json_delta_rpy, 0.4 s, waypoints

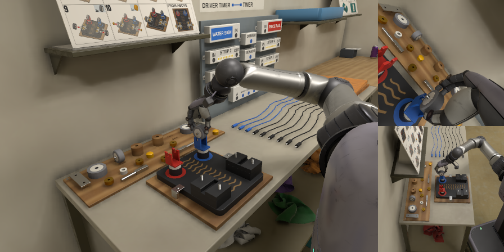R 430 -334 113, 0 -2 -100, 94 -34 0, 36, tips 13 14 104, 20 63 105, 6 63 105, -8 36 47. Base. Camera 173 305 426, 38 -83 -40, -92 -40 -5

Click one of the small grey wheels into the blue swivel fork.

{"arm": {"position": {"x": -0.6, "y": 0.0, "z": -18.3}, "grip": 0.27, "thumb": {"thumb_x": 2.0, "thumb_y": 22.8, "thumb_z": -5.9}, "index": {"index_x": -1.1, "index_y": -12.2, "index_z": -2.7}, "middle": {"middle_x": -0.5, "middle_y": -11.5, "middle_z": -3.2}, "ring": {"ring_x": 0.0, "ring_y": -0.4, "ring_z": 0.4}}, "base": {"forward": -0.1, "left": 0.1, "turn_left": 0.0}}
